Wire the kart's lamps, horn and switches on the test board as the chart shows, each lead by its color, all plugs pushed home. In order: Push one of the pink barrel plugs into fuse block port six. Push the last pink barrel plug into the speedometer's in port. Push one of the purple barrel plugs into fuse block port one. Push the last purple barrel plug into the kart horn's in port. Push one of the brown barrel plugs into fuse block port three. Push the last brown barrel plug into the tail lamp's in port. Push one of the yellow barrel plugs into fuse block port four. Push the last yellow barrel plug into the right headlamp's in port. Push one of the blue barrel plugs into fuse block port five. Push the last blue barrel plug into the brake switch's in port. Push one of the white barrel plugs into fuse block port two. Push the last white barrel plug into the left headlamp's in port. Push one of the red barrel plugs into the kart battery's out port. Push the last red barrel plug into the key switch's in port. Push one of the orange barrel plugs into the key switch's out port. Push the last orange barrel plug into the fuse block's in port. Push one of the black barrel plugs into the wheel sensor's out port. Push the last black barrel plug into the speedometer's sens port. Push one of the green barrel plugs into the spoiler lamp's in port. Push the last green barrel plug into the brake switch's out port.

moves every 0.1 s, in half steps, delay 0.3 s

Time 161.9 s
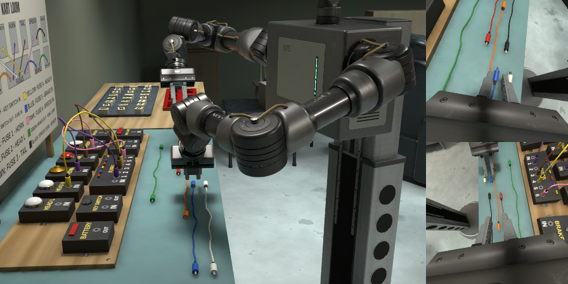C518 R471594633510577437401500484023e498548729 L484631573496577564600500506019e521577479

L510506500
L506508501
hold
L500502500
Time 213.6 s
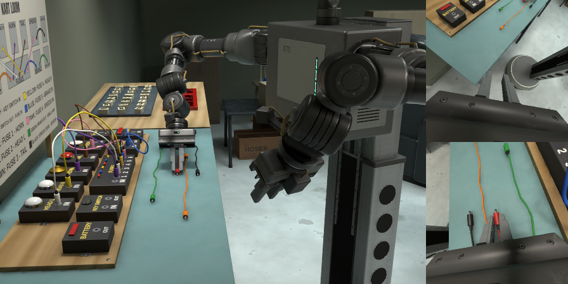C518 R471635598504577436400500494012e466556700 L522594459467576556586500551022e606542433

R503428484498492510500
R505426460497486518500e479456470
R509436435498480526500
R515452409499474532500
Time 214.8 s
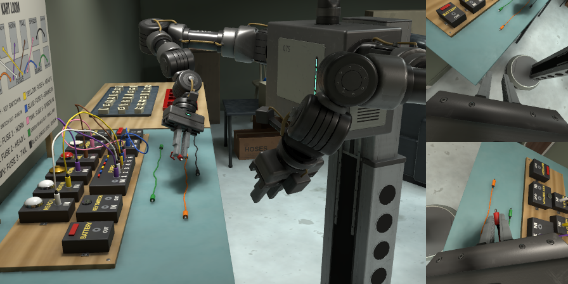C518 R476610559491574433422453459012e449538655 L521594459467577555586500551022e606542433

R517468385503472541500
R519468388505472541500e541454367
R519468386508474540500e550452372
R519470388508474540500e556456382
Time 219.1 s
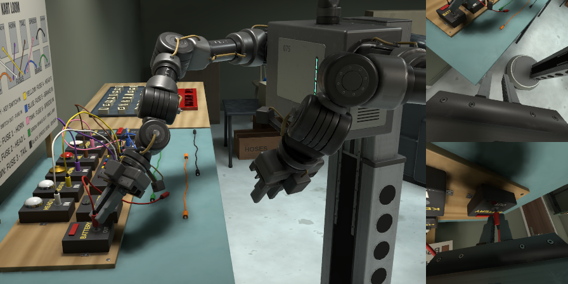C518 R436620488449565443575500433012e471547584 L522594459467576556586500551022e606542433

R500530500
hold
hold
R498524500
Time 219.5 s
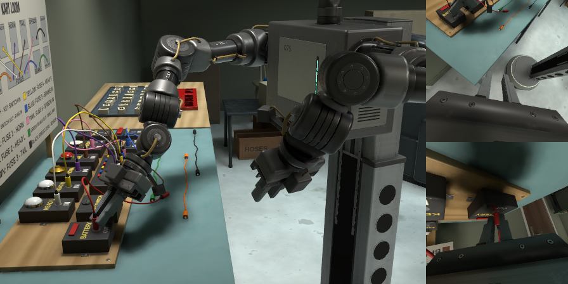C518 R437623488448563442574500433012e471549584 L522594459467577555586500551022e606542433

R498526500
hold
hold
R498512500
R498502500
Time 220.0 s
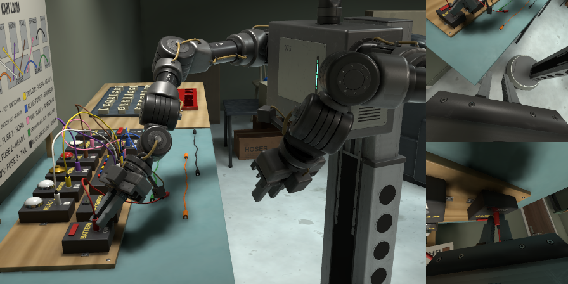C518 R437623488448563442574500433012e471550584 L522594459467576555586500551022e606542433

R500498500
hold
hold
hold
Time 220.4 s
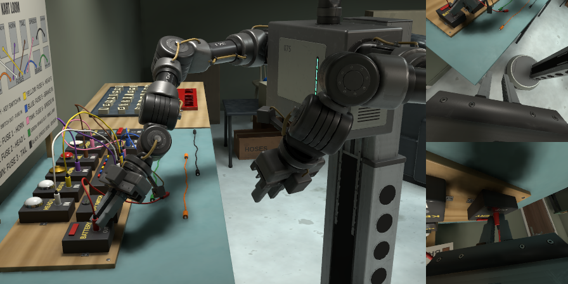C518 R436622488449564443574500433012e471549584 L522594459467576556586500551022e606542433

hold
R500498502500500500510
R500498502500500500507
hold
hold
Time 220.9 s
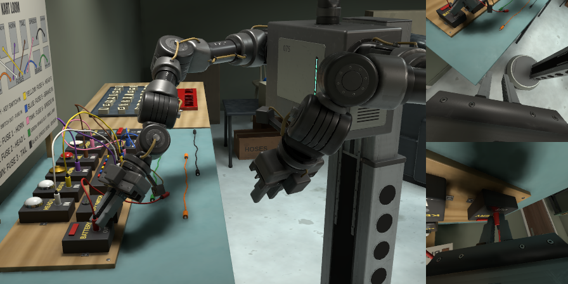C518 R436622488449565443574500433012e471549583 L521594459467576556586500551022e606542433

hold
hold
R502498502
R507492507
R515480519
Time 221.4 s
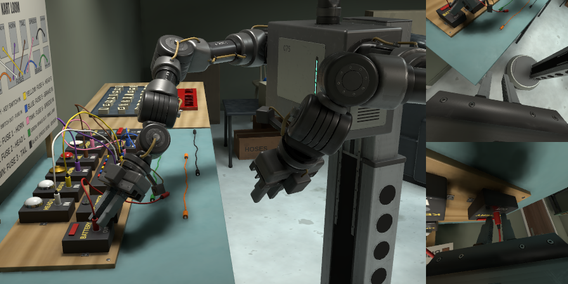C518 R436622488449565443574500433019e471548584 L522594459467576556586500551022e606542433

R525466531498502498500
R537452543495504493504
R546442552490508486500
R551442557484512475500e464452559
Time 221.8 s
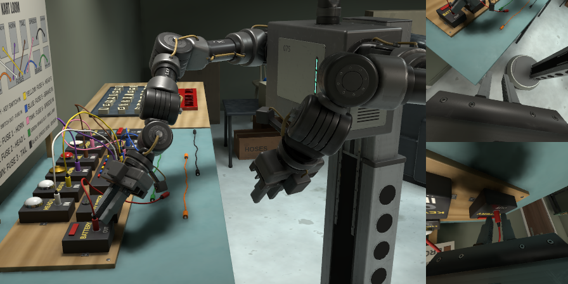C518 R438620490449565443574500433019e470547585 L522594459467576556586500551022e606542433

R549450559479518466500e462468569
R545466560475522457500e459488574 L495500507500502500500
R539478557474524451500 L487502516500506500500
R537488557472526447500 L474506536500514500500
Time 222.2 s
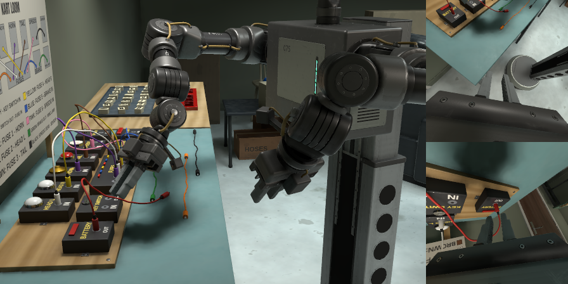C518 R449608501454566440568483429019e462536597 L522594459467576556586500551022e606542433

R535490555475528445500 L458510560500522500500
R535490557479528444500 L444514580500530500500e413490500
R537488557481528442500 L434516590500534500500e394488504
R535488557483530442500 L431516596500536500500e382486513
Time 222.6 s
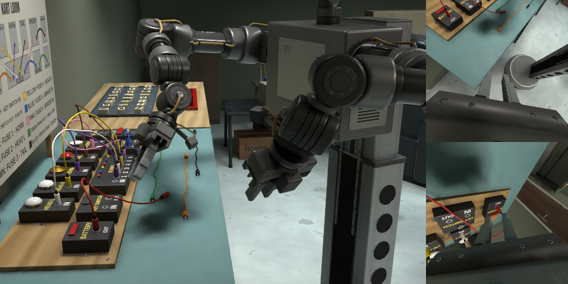C518 R456605512465568435544451425023e455539612 L517595465472576558590500544022e600541433

R535492557485530443500 L431516598500536500500
R531488558488530441500 L431516598500538500500
R528488562492530442500 L429518596500538502500
R524488563494530440500 L429518596500538502500
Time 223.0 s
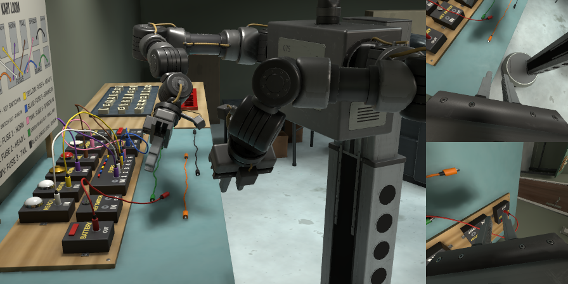C518 R463602522478570432507432427023e451542625 L505598483487576563598499521022e578539435

R520488564498532441500e493500568 L429516596500536500500
R518488564500532441500e495500568 L429516596500536500500
R518486564501532443500e497498564 L431516596500536500500
R520486564503532444500e499500565 L431516596500538502500
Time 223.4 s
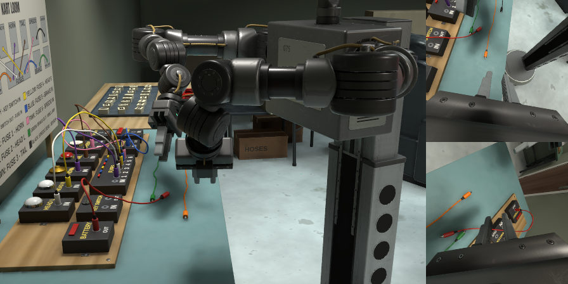C518 R468600534492572431466433434023e448545639 L491602501503576565600500496022e552539445

R519486566507534444500 L432518594500536502500
R517486566509534445500 L430518594500536502500
R517488566513534445500 L432518592500536500500
R518486562513532447500 L432522588500534500500
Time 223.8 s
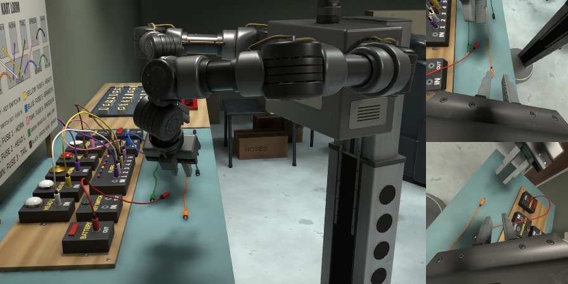C518 R471598545503574432435450443023e448544648 L480604517517576563597500474022e533537459

R516488560514530452500 L438532581498530500500
R512490549513526462500 L448542566498522502500
R511492532511518471500 L461550552500516502500
R507494517507510483500 L472550534500510502500
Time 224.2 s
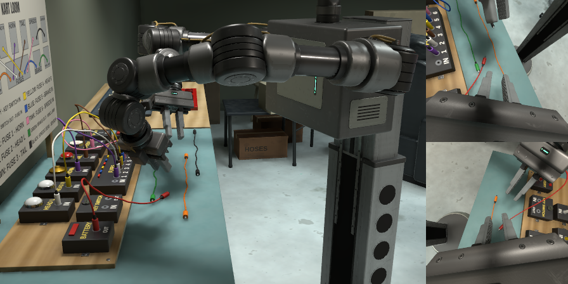C518 R475595559516576436409486460023e450544663 L465609537533576556587499450022e508535498

L483540519e492540537
Re502494502 L490524511500502500500e498522512
L497512504
hold
